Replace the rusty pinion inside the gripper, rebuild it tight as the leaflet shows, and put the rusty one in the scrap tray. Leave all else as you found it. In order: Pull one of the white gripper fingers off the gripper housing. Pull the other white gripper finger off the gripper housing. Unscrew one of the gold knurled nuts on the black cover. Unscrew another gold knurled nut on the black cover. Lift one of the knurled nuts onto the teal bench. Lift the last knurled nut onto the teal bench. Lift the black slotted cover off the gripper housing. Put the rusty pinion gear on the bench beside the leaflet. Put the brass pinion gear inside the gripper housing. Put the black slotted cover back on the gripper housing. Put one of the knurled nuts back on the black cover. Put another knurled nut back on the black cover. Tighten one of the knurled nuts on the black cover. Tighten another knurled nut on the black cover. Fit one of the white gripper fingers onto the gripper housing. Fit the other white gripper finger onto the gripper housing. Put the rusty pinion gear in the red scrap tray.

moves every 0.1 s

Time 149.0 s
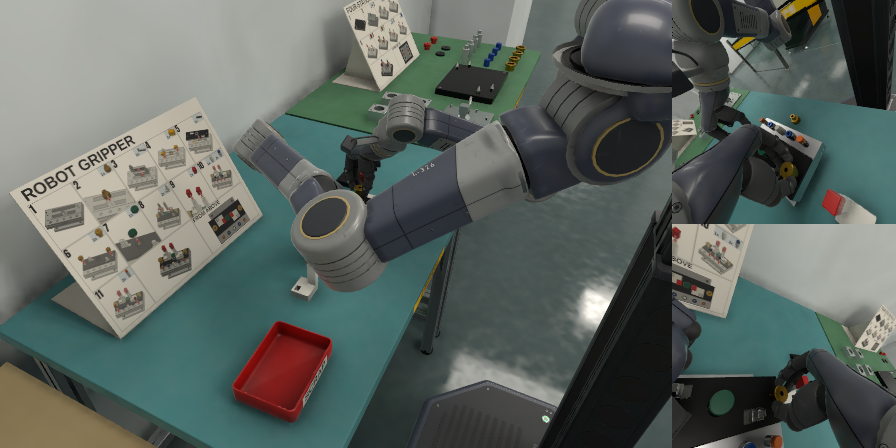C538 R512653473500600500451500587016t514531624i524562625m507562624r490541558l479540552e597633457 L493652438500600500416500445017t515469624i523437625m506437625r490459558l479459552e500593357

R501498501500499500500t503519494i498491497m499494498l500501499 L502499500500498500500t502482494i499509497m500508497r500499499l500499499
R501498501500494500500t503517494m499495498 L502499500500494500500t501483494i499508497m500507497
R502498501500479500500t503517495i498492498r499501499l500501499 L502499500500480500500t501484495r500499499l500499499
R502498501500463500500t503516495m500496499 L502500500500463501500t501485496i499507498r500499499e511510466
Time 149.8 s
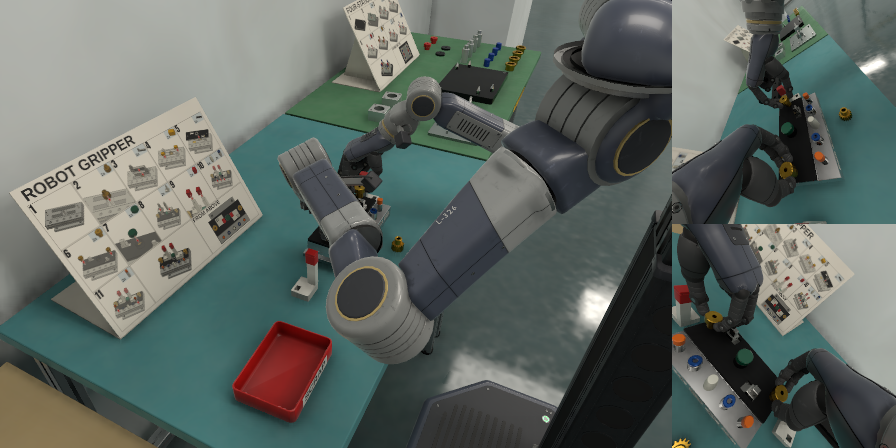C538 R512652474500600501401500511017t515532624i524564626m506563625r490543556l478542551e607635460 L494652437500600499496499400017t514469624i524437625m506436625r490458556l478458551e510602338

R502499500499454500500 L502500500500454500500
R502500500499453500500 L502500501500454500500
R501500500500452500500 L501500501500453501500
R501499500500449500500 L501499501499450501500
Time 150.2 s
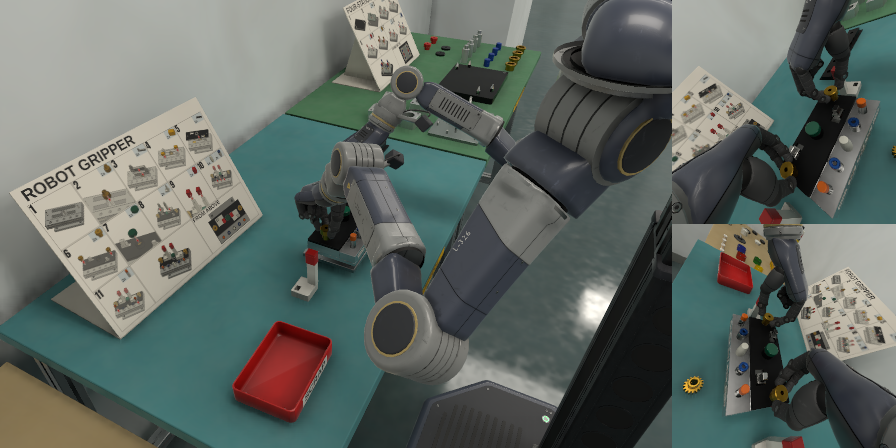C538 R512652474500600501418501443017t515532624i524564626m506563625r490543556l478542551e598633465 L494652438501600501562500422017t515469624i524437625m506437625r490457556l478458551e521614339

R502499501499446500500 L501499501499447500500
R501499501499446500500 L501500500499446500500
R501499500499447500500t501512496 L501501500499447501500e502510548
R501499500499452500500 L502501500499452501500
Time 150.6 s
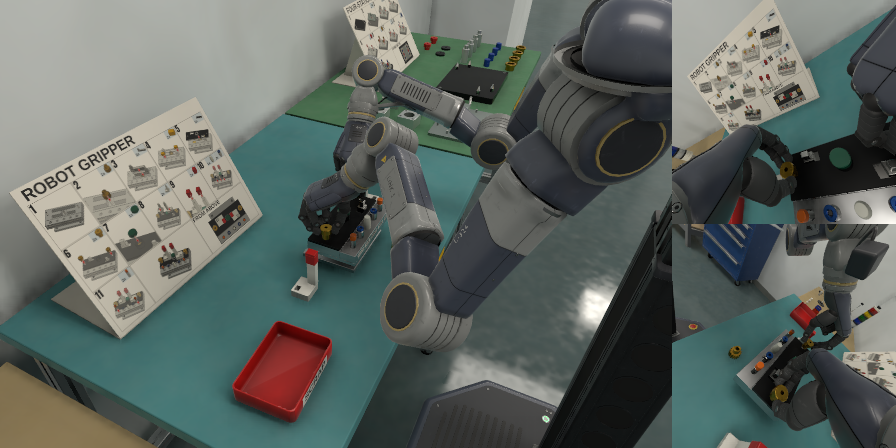C538 R512652474500600500483500401017t514532624i524564626m506563625r490543556l478542551e582626476 L494652438500600501599500490017t515469624i524437625m506437625r490457556l478458551e527623357

R502499500499462500500 L502500500499462501500
R502499500500479500500 L502500499498479500500
R502499500500493500500 L501499499498493500500
hold
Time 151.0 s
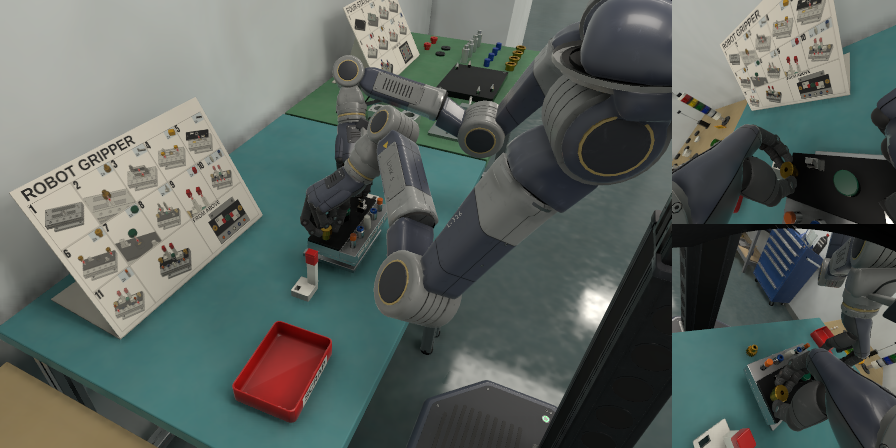C538 R512652474499600500510500400017t514532624i524564626m506564625r490543556l478542551e575621480 L494652438500600500599500517017t515469624i524437625m506437625r490457556l478458551e526623367

L502500500
R501499500
R501497500 L501498500
R501496500 L501496500
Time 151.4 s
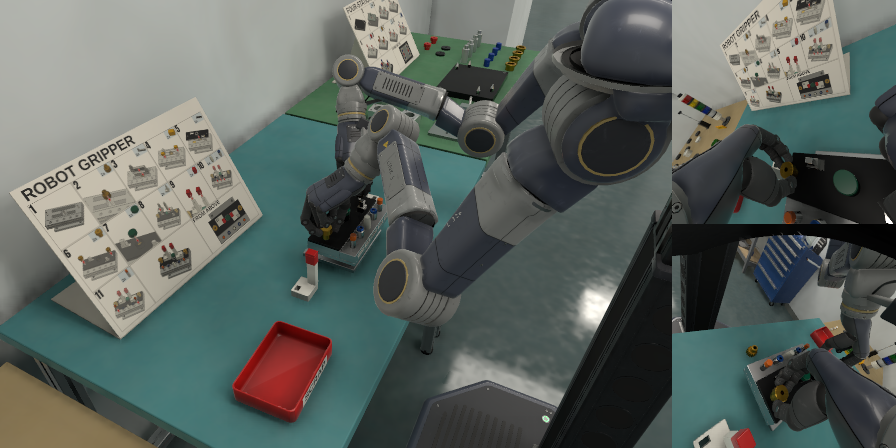C538 R512652474500600500510500400017t514532624i524564626m506564625r490543556l478542551e575620480 L494652438500600500599500517017t515469624i524437625m506437625r490457556l478458551e526623367

hold
hold
R502498500 L501498499
R502493500 L501494499
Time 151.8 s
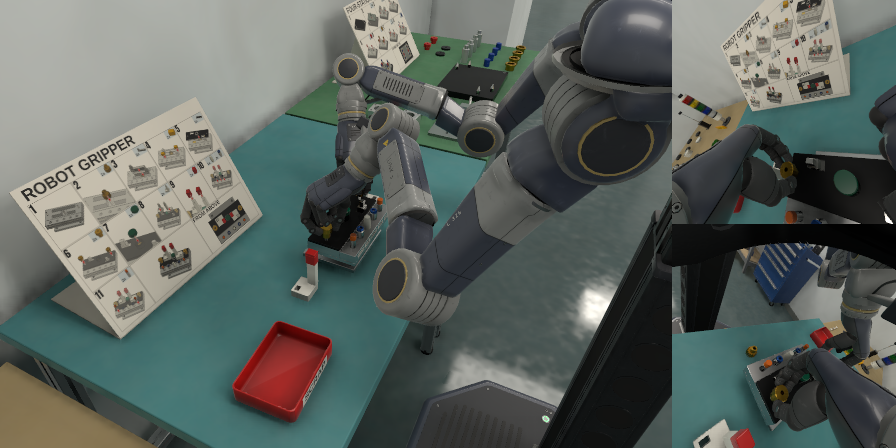C538 R512651474500600500510500400017t514532624i524564626m506564625r490543556l478542551e575620480 L494651438500600500599500517017t515469624i524437625m506437625r490457556l478458551e526623367

R501489500 L501489499
R501489500500503500500 L501489500500503500500e493495499
R501490499500507500500 L501490500500508500500t500487496
R501490499500512500500 L500490499500512500500
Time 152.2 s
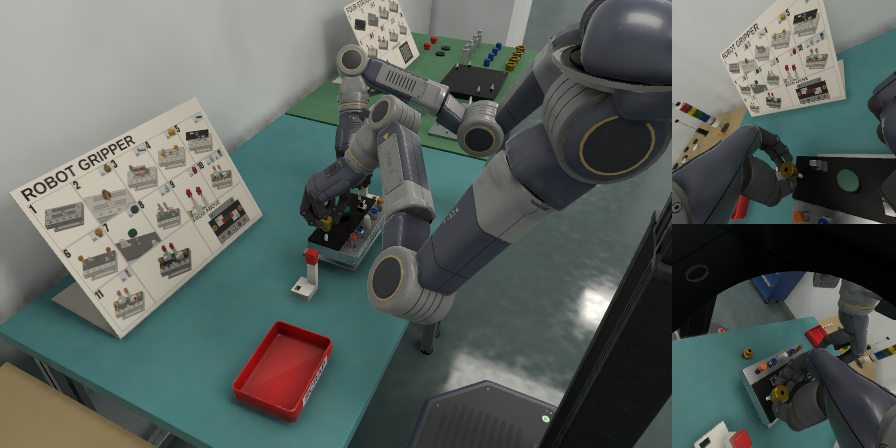C538 R512646474500600500502500400017t514532624i524564626m506564625r490543556l478542551e575620480 L494646438500600500600500509017t515469624i524437625m506437625r490457556l478458551e524621367

R500490499500515500500 L500491500500515500500
R496493502500517500500 L496493501500516500500
R492496505500517500500 L491496503500517500500
R490499507500517500500 L488499505500517500500
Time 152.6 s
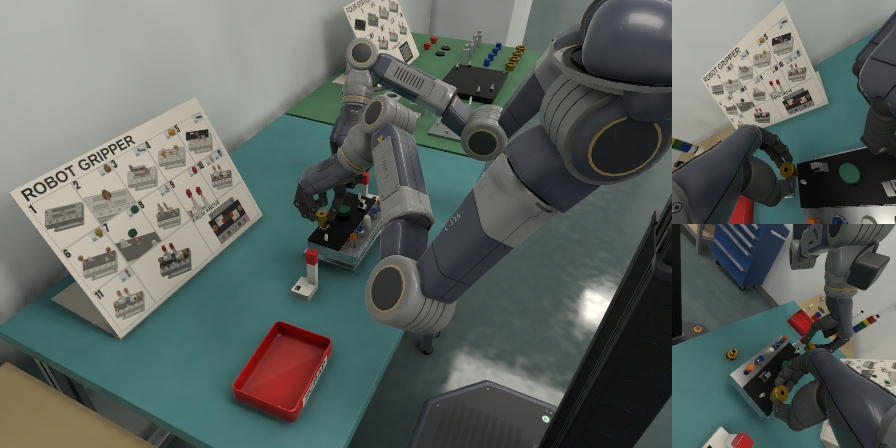C538 R509644476500600500476500403017t514532624i524564626m506564625r490543556l478542551e577622478 L491644439500600499599500483017t515469624i524437625m506437625r490457556l478458551e523620362

R488500508500517500500 L486500505501517500500e493494487
R488500507500517500500 L486500505501517500500
R489500507500516500500 L487500505500517500500
R489500507500516500500 L488500505500517501500
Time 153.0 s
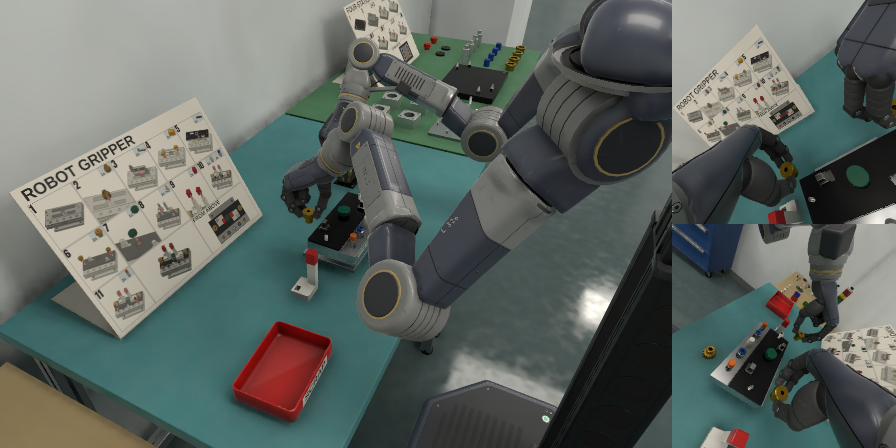C538 R503644479500600499453500412017t514532624i524564626m506564625r490543556l478542551e577622478 L485645442500600499591499458017t515469624i524437625m506437625r490457556l478458551e520618357

R488500508501517501500 L487500505501516501500
R488500507501517501500 L487500505501517500500
R489500507500517500500 L487500505500517500500
R489500507500517500500 L487500505500517500500e488488494
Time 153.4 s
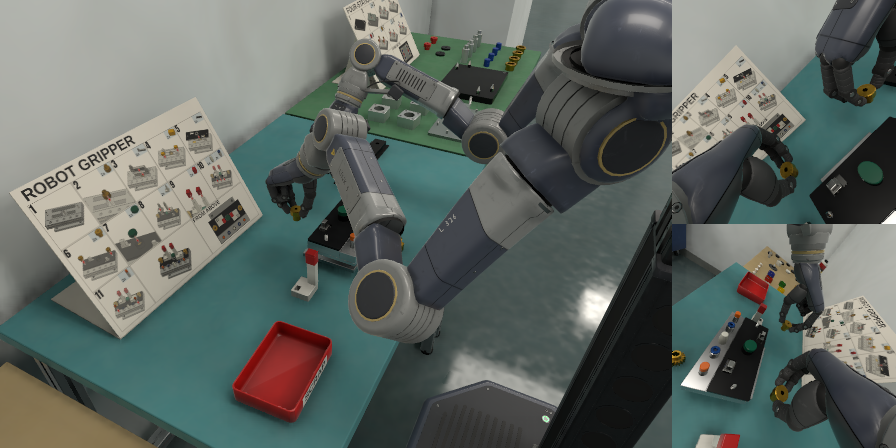C538 R498645483500600500431500427017t514532624i524564626m506564625r490543556l478542551e577623477 L478645444500600499577500436017t515469624i524437625m506437625r490457556l478458551e517615354

R489500507500517501500 L487500505500517500500e488487495
R489500507500517501500 L487500505501516500500e489488497
R489500508500517500500 L487500505501516500500
R488500508500516500500 L487499505500517500500
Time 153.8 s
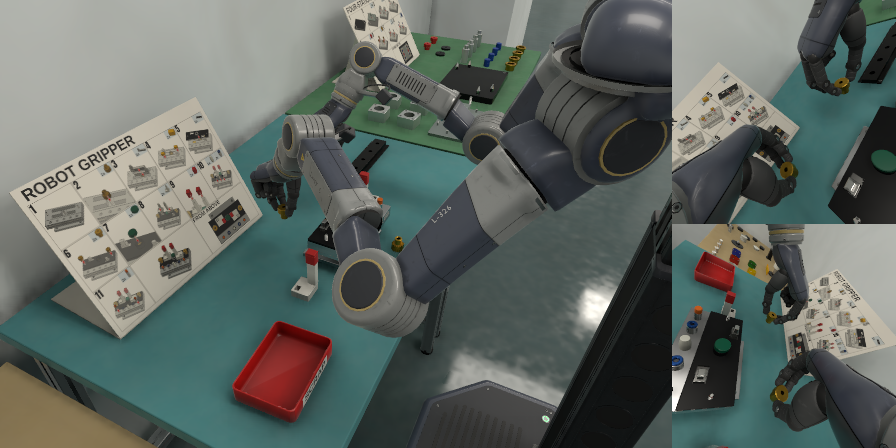C538 R492645486500600499415500448017t514532624i524564626m506564625r490543556l478542551e578623475 L472646446500600500558499419017t515469624i524437625m506437625r490457556l478458551e512609352

R488500507501516500500t503512497i498490497m501495498 L487500505500517500500
R489506507501517500500 L487506505501517500500
R490514507500516501500 L488514505501516500500
R493529505500511501500 L492528503500511501500
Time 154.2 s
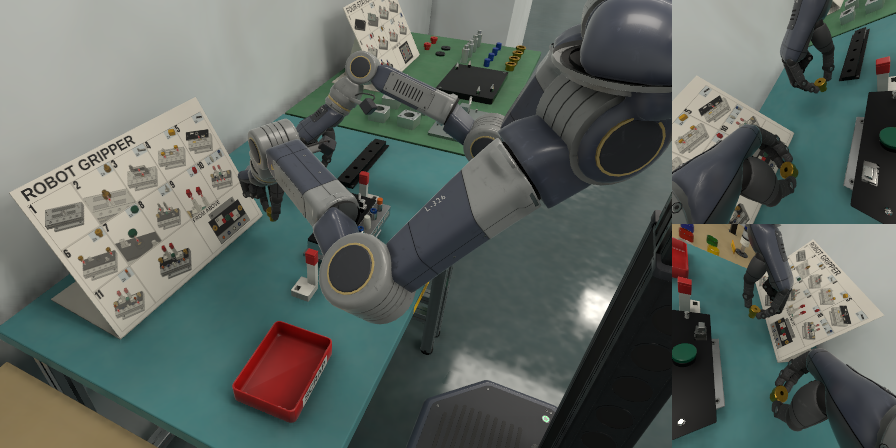C538 R487650489500600499405500469017t514531624i524563625m507563625r490543556l478542551e578624473 L466650449500600500537500407017t515469624i524437625m506437625r490457556l478458551e508605354

R497540502501505500500 L497540501500505501500
R501538500500502500500 L501539500e507510505
R502528500 L502528500
R501514500 L501514499
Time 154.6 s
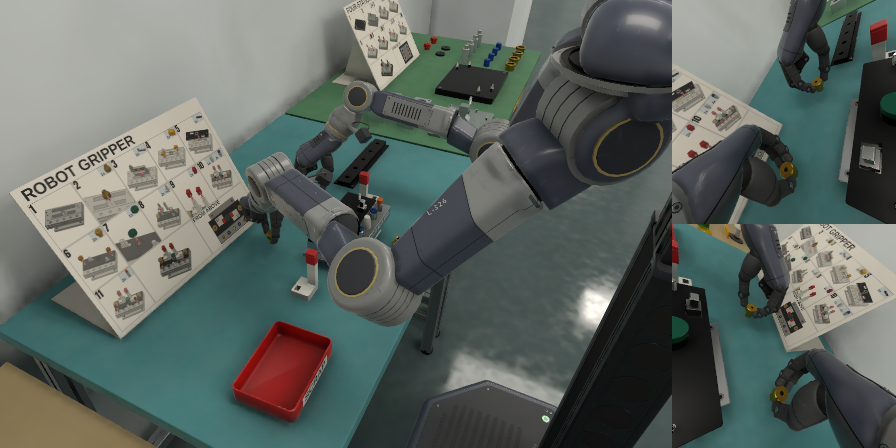C538 R486665490501600499404500472017t514531624i524563625m507563625r490543556l478542551e581626472 L465666449500600500535500406017t515469624i524437625m506437625r490457556l478458551e511609356

R501504500
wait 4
R501499499
hold
R501499499
hold
hold
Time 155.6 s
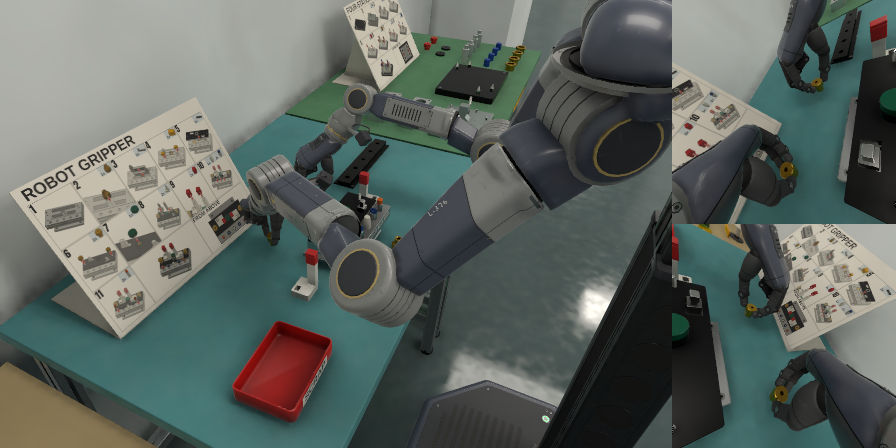C538 R486666489500600500404500472017t514531624i524563625m507563625r490543556l478542551e581626472 L465666449500600500535500406017t515469624i524437625m506437625r490457556l478458551e511610356

R501505499 L502505500
R501511499 L502510500
R502513499501500500500 L502512500500501500500
R502511500t501510497i499493498m500497499 L502511500t500490497i499505499m500505498
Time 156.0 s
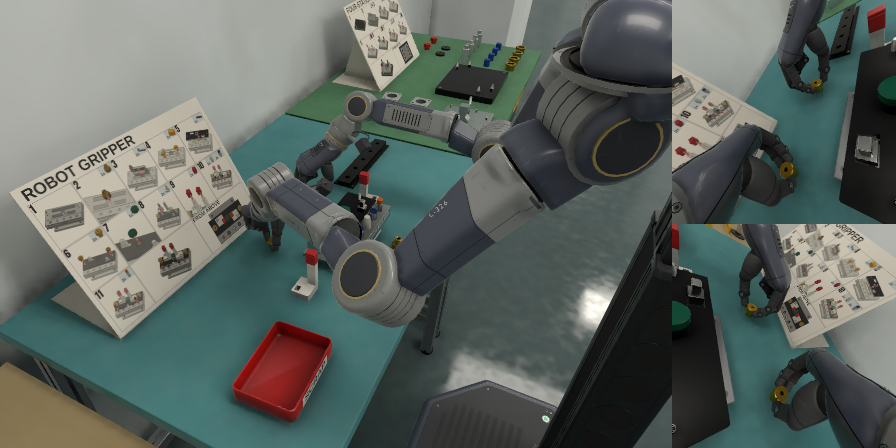C538 R486670489500600500404500472017t514531624i524563625m507563625r490543556l478542551e582627471 L466670449500600500534500406017t515469624i524437625m506437625r490457556l478458551e512611357

R501506500t500503499i500498499m500499499 L502506500t500497499i500502499m500502499
Rt500499500i500501500m500501500 Lt500501500i500499500m500499500
Rt500498500i500502500m500502500 Lt500502500i500498500m500498500
R501499499t500497500i500503500m500503500 Lt500503500i500497500m500496500
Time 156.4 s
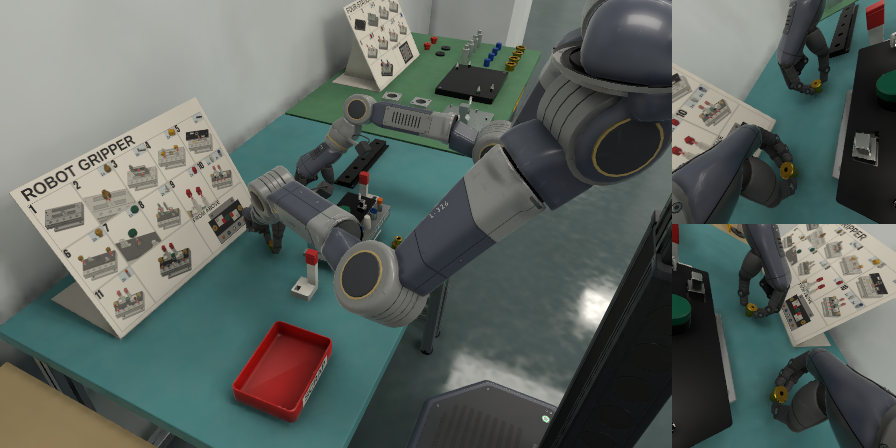C538 R486671489500600500404500472021t514529624i524565626m507565625r490543556l478542551e582627471 L466671449500600500534500406021t515471624i524435625m506435625r490457556l478458551e512611358

Rt500496500i500504500m500504500 Lt500504500i500496500m500496500
Rt501495500i500505500m500505500r500498504l500498504 Lt500505500i500494500m500495500r500500503l501502502
Rr500499503l500499503 Li500497500m500497500r500501504l500501503
Rm500502501r500498507l501498506 L501499500r500502507l500502506
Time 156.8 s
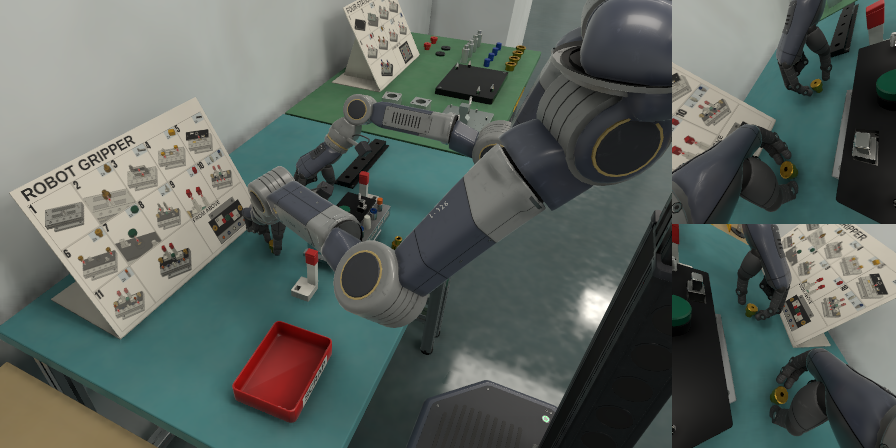C538 R486671489500600500404500472031t515524624i524570625m507570625r490542559l478541554e582627471 L466671449500600500534500406031t514476624i524430625m506430625r490458559l478460554e512611358

Rr500500504l501500503 Lr500501504
Rr500500504l500500503 Lr500500504l500500503
Rr500500502l500500502 Lr500500502l501500502
Rr500500502 Lr500500502
Lr500500502
Rr500500501l501500501 Lr500500502l500500501
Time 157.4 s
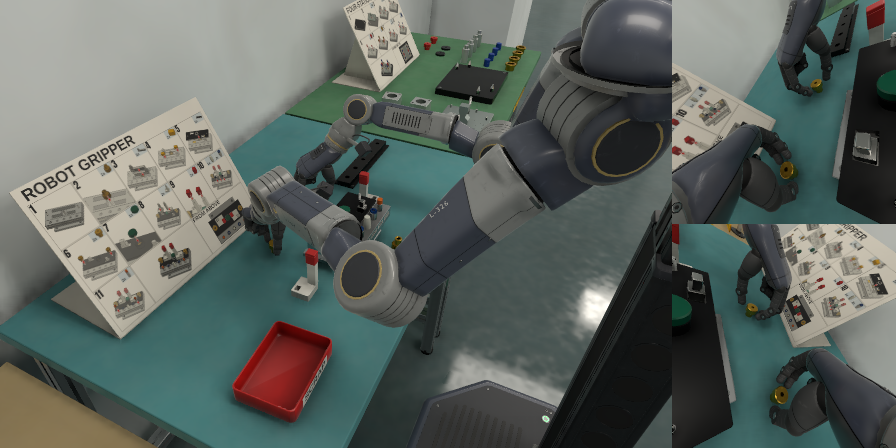C538 R486671489500600500404500472032t515523624i524570625m507570626r490541565l478540559e582627471 L466671449500600500534500406032t514476624i524430625m506430625r490459565l479461559e512611358

Rr500499501 Lr500501501
Rl500499501
R501497500l500499501 L501497500
R501489500 L501486500
R501478500 L501473499
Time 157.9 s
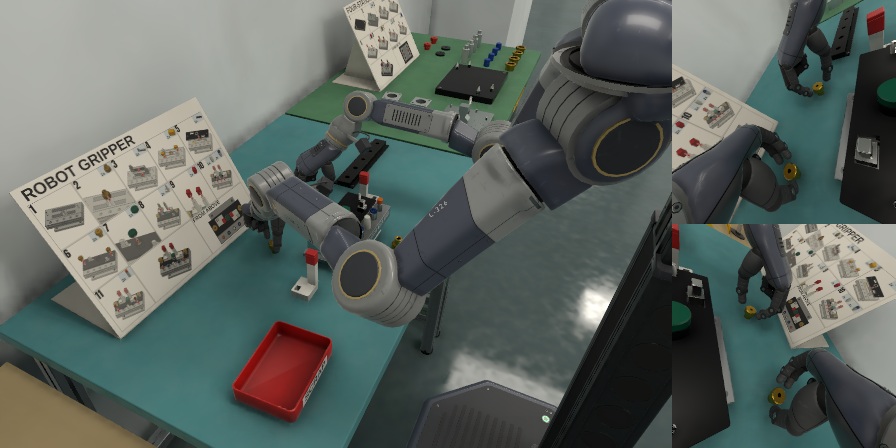C538 R486668489500600500404500472032t515523624i524570625m507570626r490540566l479539560e582627471 L466667449500600500534500406032t514476624i524430625m506430625r490460566l479461559e512611357

R501466500 L501460499e490487494
R502458500t500504500i500495500m500495500 L504452500500499500500t501501500i500499500m500499500e488484494
R505456502t500505500 L515455502500496500500e492489494
R512459505 L529464505500493500500
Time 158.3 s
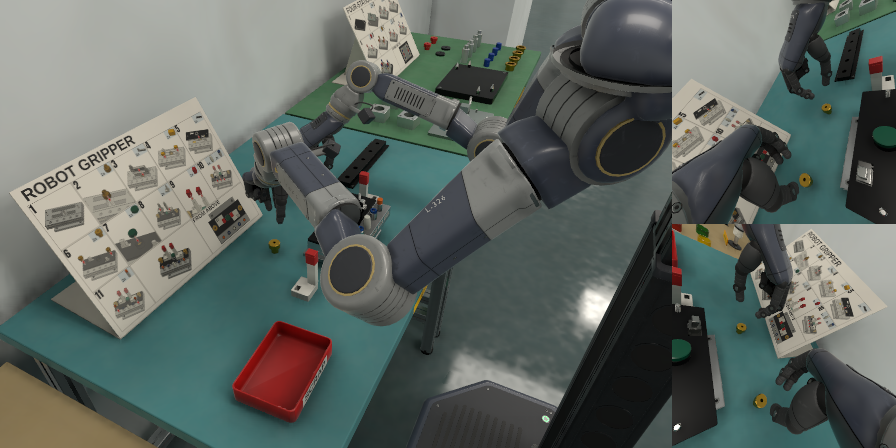C538 R488651490500600501404500472024t515527624i524566626m507566626r490540566l479539560e580625472 L470649450500600500538500407033t515477624i524429625m506429625r490460566l479461559e508606354

R524470512500501500500m500498499 L542481507500489500500
R535484519499502500500t501507499i499496499m499496499r500500498l500501498 L551496509500486499500
R541494521499503500500t500501500i500498500m500498500r500500501l501500500 L554502510500486499500
R540498520i500501500m500501500r500500501 L552503509500486500500
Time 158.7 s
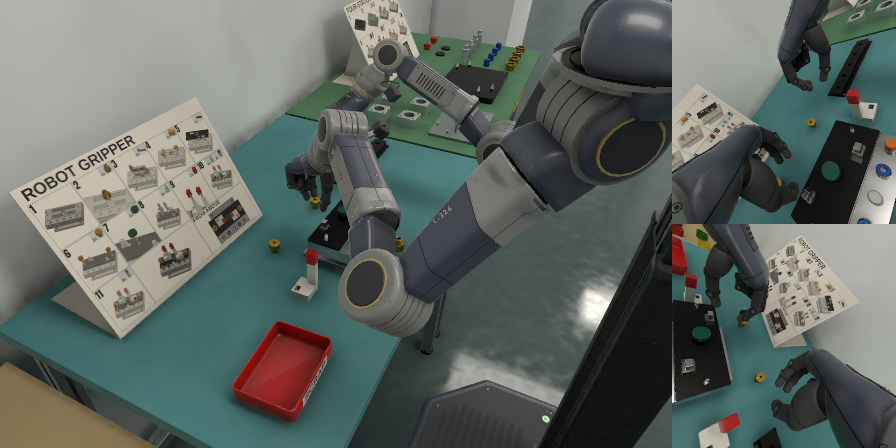C538 R502644498499600500403499476017t515531624i524563625m506563625r490540566l479539559e585628473 L491646454500600501556500417033t515477624i524429625m506429625r490460566l479461559e514612355

R532499516500502499500i500502500l500500501 L543503507499488500500e511512513
R523500512i500501500 L531502505499491500500e506507512
R512500506 L516501502e503503507
L506500500
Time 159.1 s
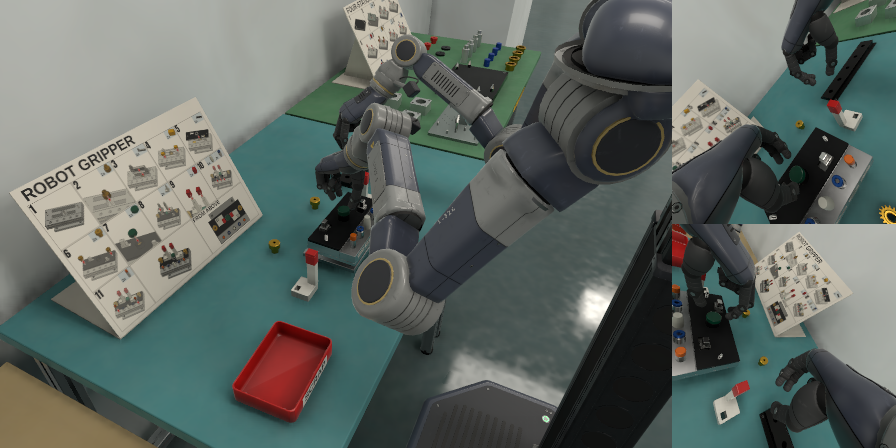C538 R511644502500600500403500477021t515529624i524565625m506565625r490540566l478539560e590630473 L502647456500600500565500424034t515477624i524429625m506429625r490460566l479461559e518616359

hold
hold
hold
hold
L500510500
